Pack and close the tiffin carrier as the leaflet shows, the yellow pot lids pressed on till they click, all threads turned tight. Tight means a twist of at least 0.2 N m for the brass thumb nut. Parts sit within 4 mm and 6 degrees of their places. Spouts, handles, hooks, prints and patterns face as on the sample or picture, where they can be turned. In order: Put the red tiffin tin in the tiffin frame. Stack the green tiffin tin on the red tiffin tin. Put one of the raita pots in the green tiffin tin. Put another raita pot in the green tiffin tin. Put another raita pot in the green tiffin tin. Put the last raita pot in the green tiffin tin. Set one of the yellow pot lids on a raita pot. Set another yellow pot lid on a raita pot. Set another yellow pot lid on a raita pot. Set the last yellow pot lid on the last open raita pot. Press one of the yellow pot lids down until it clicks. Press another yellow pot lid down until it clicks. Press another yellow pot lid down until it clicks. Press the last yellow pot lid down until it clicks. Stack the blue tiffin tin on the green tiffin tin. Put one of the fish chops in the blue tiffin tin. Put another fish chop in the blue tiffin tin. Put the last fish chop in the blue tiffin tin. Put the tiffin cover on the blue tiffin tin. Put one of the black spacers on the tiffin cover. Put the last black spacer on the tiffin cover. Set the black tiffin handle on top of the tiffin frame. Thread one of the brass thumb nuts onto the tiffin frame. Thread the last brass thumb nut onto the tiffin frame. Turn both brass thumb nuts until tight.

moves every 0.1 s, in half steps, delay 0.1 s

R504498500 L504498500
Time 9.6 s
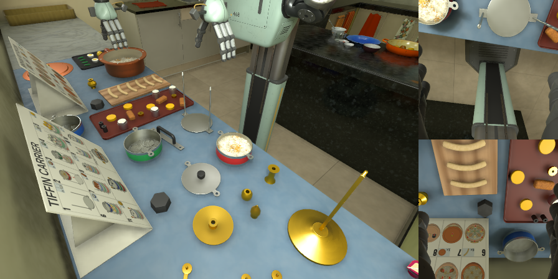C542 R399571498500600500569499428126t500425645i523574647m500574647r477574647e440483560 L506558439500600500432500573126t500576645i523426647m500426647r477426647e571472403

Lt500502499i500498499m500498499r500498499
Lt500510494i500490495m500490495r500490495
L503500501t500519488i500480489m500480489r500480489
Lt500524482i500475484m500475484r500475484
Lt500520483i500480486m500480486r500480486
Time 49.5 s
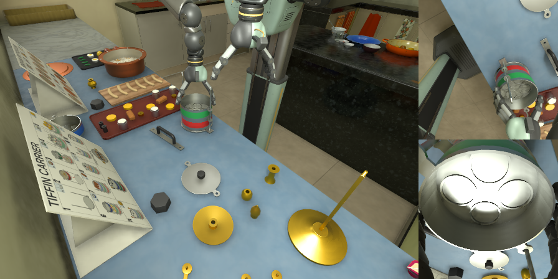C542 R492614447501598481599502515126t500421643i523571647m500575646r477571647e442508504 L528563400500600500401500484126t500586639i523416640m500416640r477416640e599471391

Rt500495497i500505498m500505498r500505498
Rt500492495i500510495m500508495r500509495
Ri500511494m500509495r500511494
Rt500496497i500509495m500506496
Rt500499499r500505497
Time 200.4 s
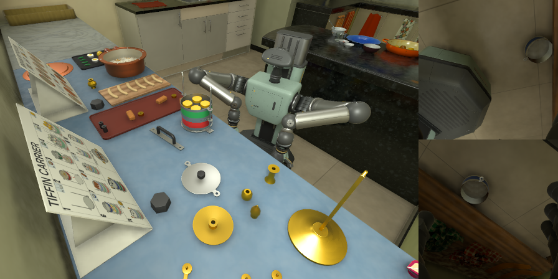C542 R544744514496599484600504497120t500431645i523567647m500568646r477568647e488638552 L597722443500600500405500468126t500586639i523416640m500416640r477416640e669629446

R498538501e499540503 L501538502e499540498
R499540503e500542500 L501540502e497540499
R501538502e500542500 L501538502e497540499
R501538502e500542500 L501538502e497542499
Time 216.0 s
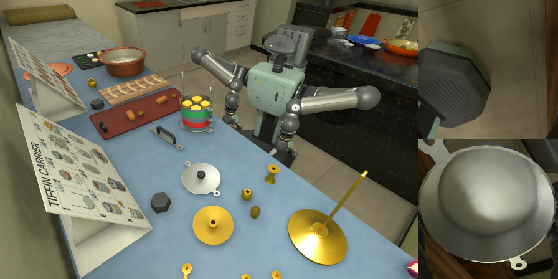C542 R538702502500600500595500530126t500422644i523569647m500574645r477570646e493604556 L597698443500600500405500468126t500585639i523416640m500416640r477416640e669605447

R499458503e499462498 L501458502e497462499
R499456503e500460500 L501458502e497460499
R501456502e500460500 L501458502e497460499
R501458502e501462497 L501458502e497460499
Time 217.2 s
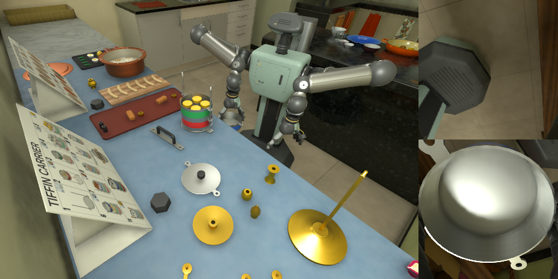C542 R538676502500600500595500530126t500422644i523569647m500574645r477570646e493579556 L597672443500600500405500468126t500586639i523416640m500416640r477416640e669580447

R501466502e500464496 L499466503e496462497
R501474502e499470494 L501474502e495468496
R501480502e498480496 L501480502e496478497
R499486503e499490498 L501486502e497488499
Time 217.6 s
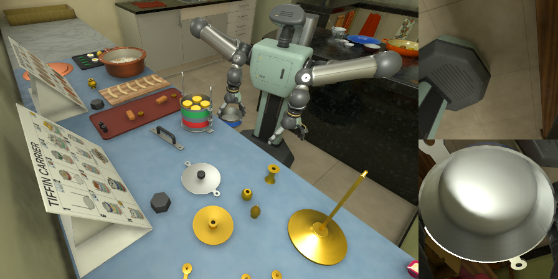C542 R538669502500600500595500530126t500422644i523569647m500574645r477570646e493571556 L597665443500600500405500468126t500586639i523416640m500416640r477416640e669572446

Re500496500
R501494502 L499494503
hold
hold
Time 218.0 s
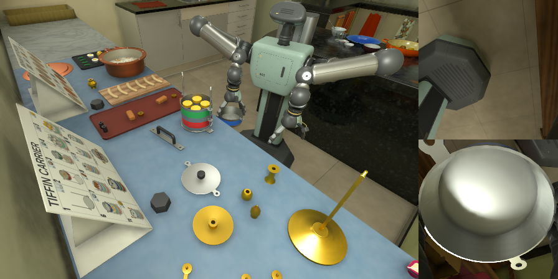C542 R538668502500600500595500530126t500422644i523569647m500574645r477570646e493570556 L597663443500600500405500468126t500586639i523416640m500416640r477416640e669570446

hold
R498494501 L501494502
R498488501e500492500 L501490502e497494499
R501482502e500486500 L501484502e497486499
R501476502e499478498 L501476502e497478499
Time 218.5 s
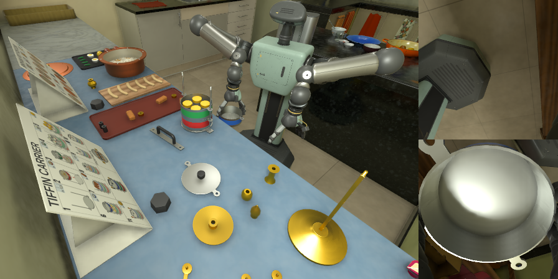C542 R538666502500600500595500530126t500422644i523569647m500574645r477570646e493569556 L597662443500600500405500468126t500585639i523416640m500416640r477416640e669570446

R501472502e499474498 L499470503e496472497
R501464502e499466498 L499464503e496466497
R501458502e499462498 L501460502e497462499
R501452502e500458500 L501454502e497458499
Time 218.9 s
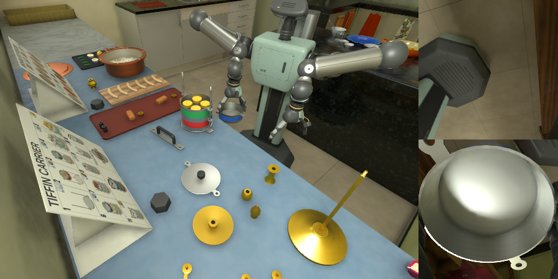C542 R538659502500600500595500530126t500422644i523569647m500574645r477570646e493563556 L597655443500600500405500468126t500585639i523416640m500416640r477416640e669563446

R501448502m500494502r500487503e501454502 L501448502e498456501
R499446503e502454504 L499446503e498454501
R499450503e501456502 L499450503e498456501
R501456502e500460500 L501458502e497460499
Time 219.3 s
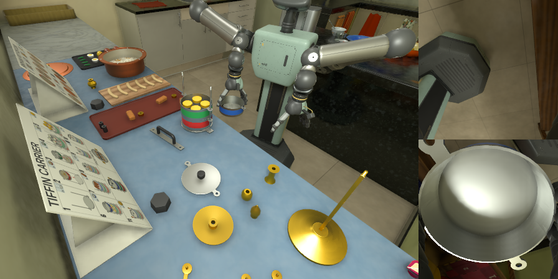C542 R538648502500600500595500530126t500422644i523569647m500574645r477570646e493553556 L597644443500600500405500468126t500586639i523416640m500416640r477416640e669554447

R501458502e499462498 L501460502e497460499
R501458502e499460498 L501458502e497460499
R501458502e500460500 L501456502e497460499
R501458502e500462500 L501458502e497462499
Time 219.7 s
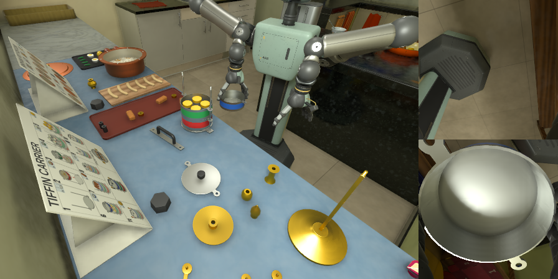C542 R538640502500600500595500530126t500422644i523569647m500574645r477570646e493544556 L597635443500600500405500468126t500586639i523416640m500416640r477416640e669545447

R501460502e499464498 L499462503e496462497
R499462503e499462498 L499462503e496462497
R499458503e500460500 L501458502e497460499
R502456504e500460500 L502458504e497460499
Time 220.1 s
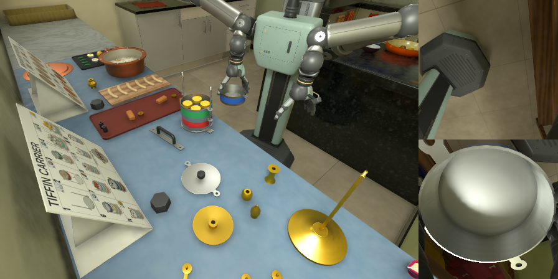C542 R538631502500600500595500530126t500422644i523569647m500574645r477570646e493535556 L597627443500600500405500468126t500585639i523416640m500416640r477416640e669536447

R502458504e499460498 L502458504e497460499
R501460502e499462498 L501460502e496460497
R501456502e499460498 L499456503e496458500
R499456503e500460500 L499456503e496460500
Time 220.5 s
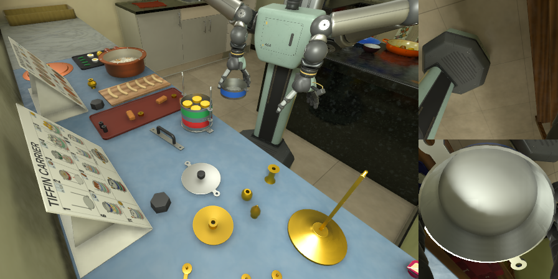C542 R538622502500600500595500530126t500422644i523569647m500574645r477570646e493526556 L597618443500600500405500468126t500585639i523416640m500416640r477416640e669527447

R499458503e500460500 L499458503e497462499
R501458502e499462498 L501460502e497462499
R501458502e499462498 L501460502e497462499
R501458502e499462498 L501458502e497460499
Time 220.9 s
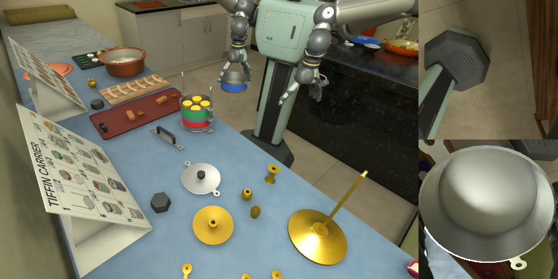C542 R538613502500600500595500530126t500422644i523569647m500574645r477570646e493518557 L597609443500600500405500468126t500585639i523416640m500416640r477416640e669518447

R499460503e499462498 L500460504e496462497
R499460503e499460498 L500460504e496462497
R502458504e502460499 L501458502e497460499
R502458504e502462499 L501458502e496460500
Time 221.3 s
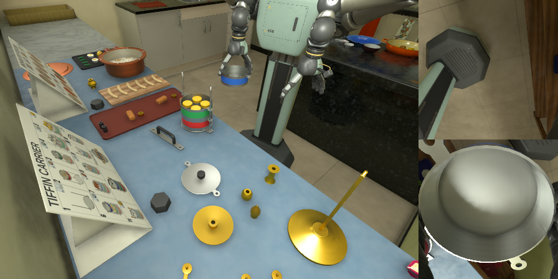C542 R538605502500600500595500530126t500422644i523569647m500574645r477570646e493509556 L597600443500600500405500468126t500586639i523416640m500416640r477416640e669510447

R501458502e499462498 L501460502e496462500
R501460502e499464498 L499462503e496462497
R501460502e499462498 L499460503e496462497
R499458503e499460498 L502456504e497460499
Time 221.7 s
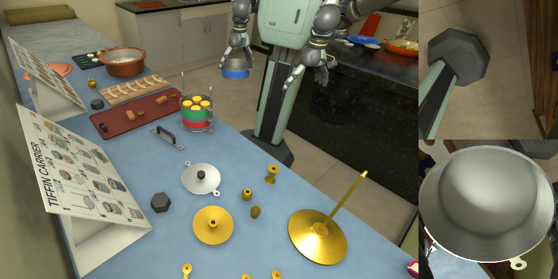C542 R538596502500600500595500530126t500422644i523569647m500574645r477570646e493500556 L597592443500600500405500468126t500586639i523416640m500416640r477416640e669501447

R499458503e499460498 L502458504e497460499
R502458504e499462498 L502460504e495460498
R502456504e499460498 L499458503e495458498
R499454503e500458500 L499454503e496458500
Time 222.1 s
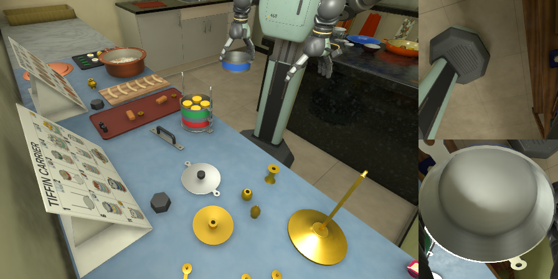C542 R538587502500600500595500530126t500422644i523569647m500574645r477570646e493491556 L597583443500600500405500468126t500586639i523416640m500416640r477416640e669492447

R499456503e500458500 L499454503e497460499
R502460504e501462497 L502460504e496462497
R501458502e501460497 L501460502e496460497
R501456502e499460498 L501458502e496458500
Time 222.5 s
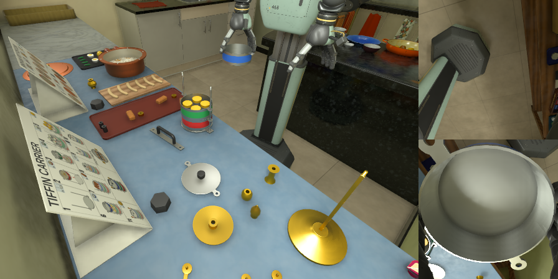C542 R538578502500600500595500530126t500422644i523569647m500574645r477570646e493482556 L597574443500600500405500468126t500585639i523416640m500416640r477416640e669483447

R501458502e499462498 L499458503e495460498
R500464504e498464496 L500464504e495462498
R500470504t500516506m500495502r500486504e499466494 L502470504e495466496
R502478504e500476496 L502478504e495476496
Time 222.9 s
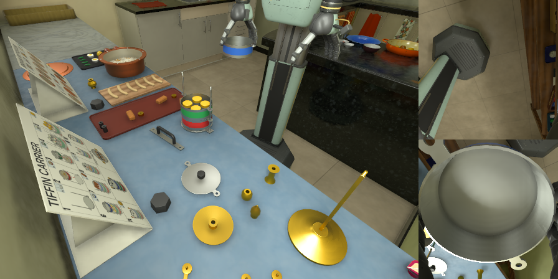C542 R538570502500600500595500530126t500422644i523569647m500574645r477570646e493474556 L597566443500600500405500468126t500585639i523416640m500416640r477416640e669474447

R501484502e501486497 L499484503e495486498
Le496492500
hold
hold
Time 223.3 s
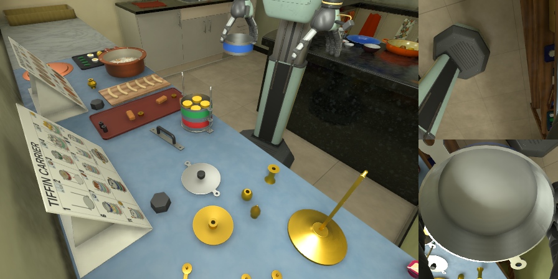C542 R538568502500600500595500530126t500421643i523569647m500574645r477570647e493470556 L597563443500600500405500468126t500586639i523416640m500416640r477416640e669470446

hold
B504500500
B512500500
B521499500
B529499501
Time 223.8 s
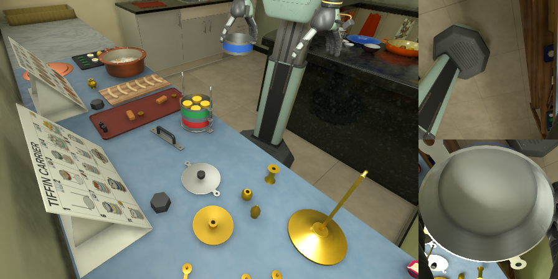C542 R537567501500600500595500530126t500421643i523569647m500574645r477570647e491470554 L597563442499600500405499468126t500585639i523416640m500416640r477416640e668470445

B536499501
B542499500
B547499500
B550499501
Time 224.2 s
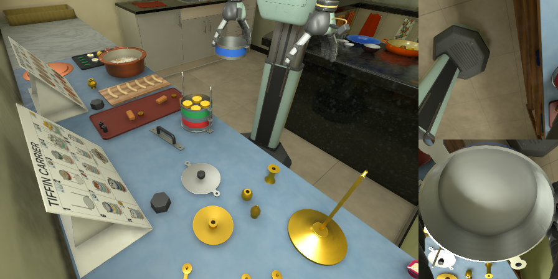C542 R527568488500600500595500530126t500421643i523569647m500574645r477570647e482470542 L586563430500600500405500468126t500586639i523416640m500416640r477416640e658470433

B551498501
B552498500
B551498500
R500496504 B548499501
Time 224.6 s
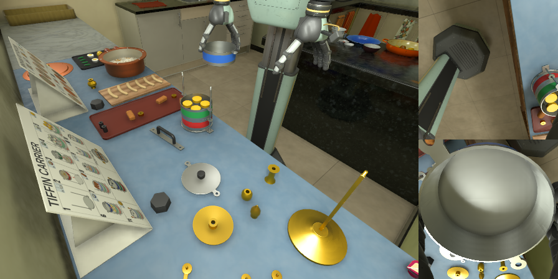C542 R513568471500600500595500531126t500421643i523569647m500574645r477570647e468470524 L573563412500600500405500467126t500585639i523416640m500416640r477416640e644470415

B544499501
B539499500
B533499500
B526499500
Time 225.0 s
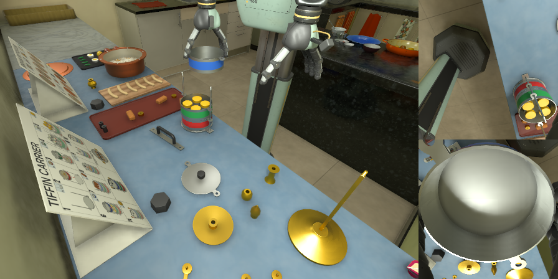C542 R501568455500600500595500531126t500421643i523569647m500574645r477570647e456470509 L560563396500600500406500467126t500586639i523416640m500416640r477416640e633470400

B518499500
B509500500
hold
hold
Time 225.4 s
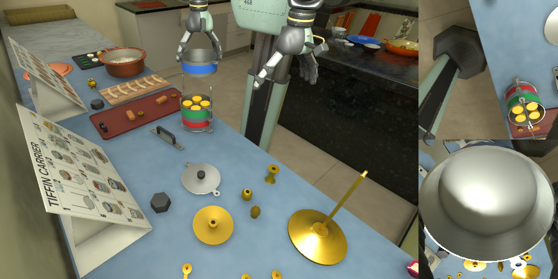C542 R495568448500600500595499531126t500421643i523569647m500574645r477570647e450470502 L555563390500600500406500467126t500586639i523416640m500416640r477416640e628470394

hold
hold
hold
R497492499
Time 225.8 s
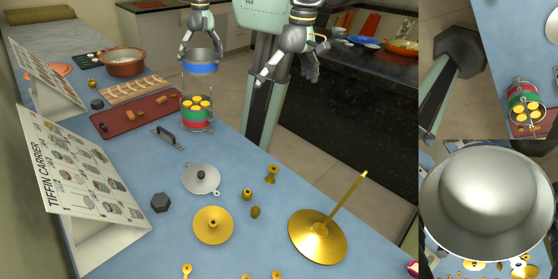C542 R496567449500600500595500531126t500421643i523569647m500574645r477570647e451470502 L556563391499600500406499467126t500586639i523416640m500416640r477416640e627470394

R499480503
R504468507
R506462511
R508474519
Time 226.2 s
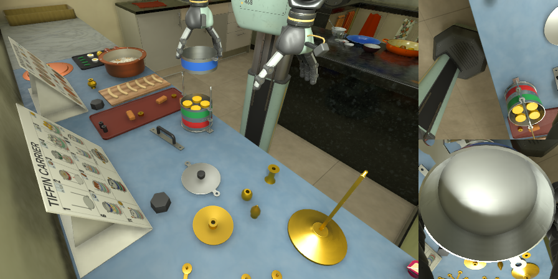C542 R496564449500600500595500531126t500421643i523569647m500574645r477570647e451468504 L555563390500600500406500467126t500585639i523416640m500416640r477416640e627470393

R510494527
R512526535500498500500
R513554538
R513572536e488534482
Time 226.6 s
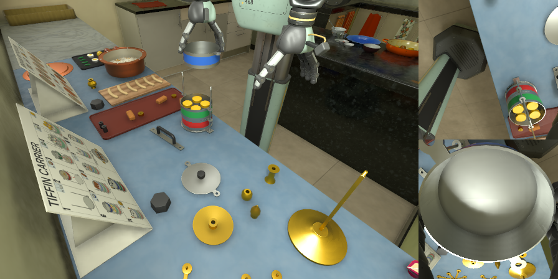C542 R498565455500600500595500531126t500421643i523569647m500574645r477570647e449470505 L556563390500600500406500467126t500585639i523416640m500416640r477416640e627470393

R511578530e490538473
R509570520500498500500e491540471
R504558512e494536476
R502538508
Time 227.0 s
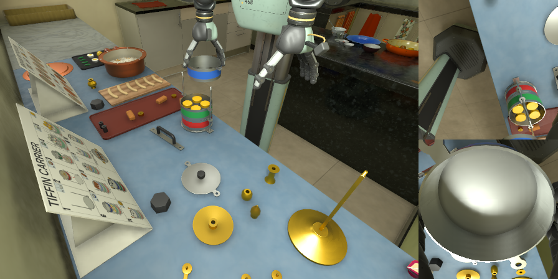C542 R500580459500600500595500532126t500421643i523569647m500574645r477570647e447476501 L555563390500600500406500467126t500585639i523416640m500416640r477416640e627470393

R500520504
R501506502
R502500504
hold
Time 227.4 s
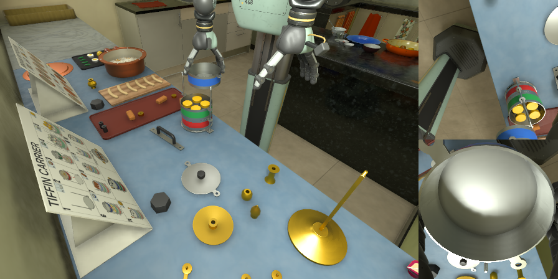C542 R500586460500600500595500532126t500421643i523569647m500574645r477570647e447480498 L555563390500600500406500467126t500586639i523416640m500416640r477416640e627470393

hold
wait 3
R500498504
hold
hold
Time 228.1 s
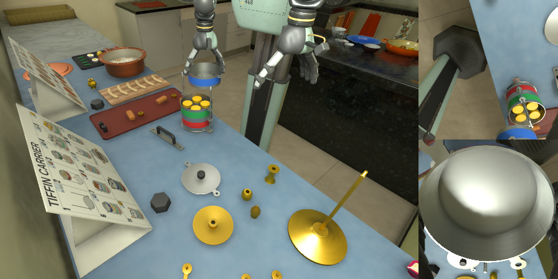C542 R500586460500600500595500532126t500421643i523569647m500574645r477570647e447480498 L556563390500600500406500467126t500586639i523416640m500416640r477416640e627470394

hold
R493498490
R485498476499500503500
R477500460
R472502451499500503500
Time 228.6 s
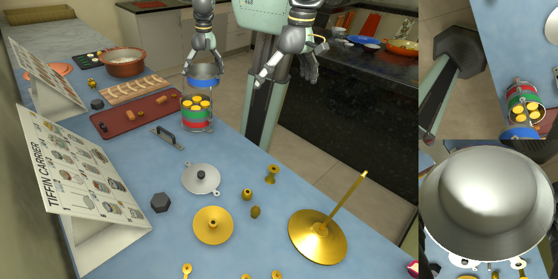C542 R498586458499600500595501532126t500421643i523569647m500574645r477570647e447480498 L556563390500600500406500467126t500585639i523416640m500416640r477416640e627470394

R472504456t500517506m500495501r500486503
R479506466499500503500
R488508482
R495510496
